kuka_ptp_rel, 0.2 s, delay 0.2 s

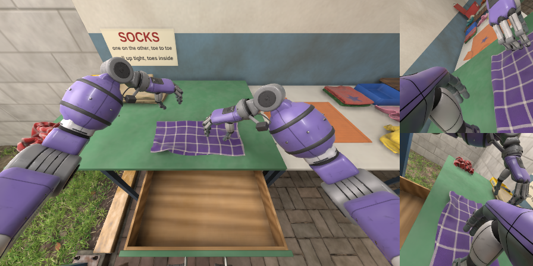R joints 69 32 -35 103 73 -78 -29, 505 -63 903, 3 10 -99, 30 95 11, 52, tips 15 13 124, 21 80 125, 4 80 125, -13 81 122. L joints 80 29 -33 81 71 -70 -45, 642 119 950, 28 -9 -95, -38 91 -20, 52, tips 15 -14 125, 21 -80 125, 4 -80 126, -13 -81 121. Torso joints 407. Base. Head 0 48. Camera 173 0 1286, 67 0 -74, 0 -100 0

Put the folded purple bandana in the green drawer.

R: GRIP(51.8)
L: PTP_REL {A1 2.47, A2 -0.68, A3 -2.20, A4 -3.29, A5 4.78, A6 -2.91, A7 -6.23}
L: GRIP(51.8)
